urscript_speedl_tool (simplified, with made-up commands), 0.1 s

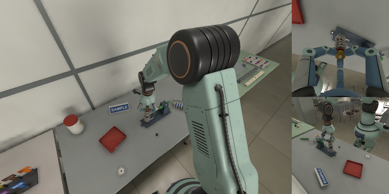R 9 600 460, 0 100 0, 88 0 48, 20, tips 0 -18 132, 15 9 132, -16 9 132. Base. Camera 754, 0 73 69, 100 0 0

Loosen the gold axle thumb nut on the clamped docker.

speedl(in_tool([0.000, 0.000, 0.000, -0.03, 0.00, -2.25]), a=5)
rq_move(245)
set_thumb([0.000, 0.000, 0.000])
set_index([0.000, 0.000, 0.000])
set_middle([0.000, 0.000, 0.000])
set_base([0.000, 0.000, 0.00])
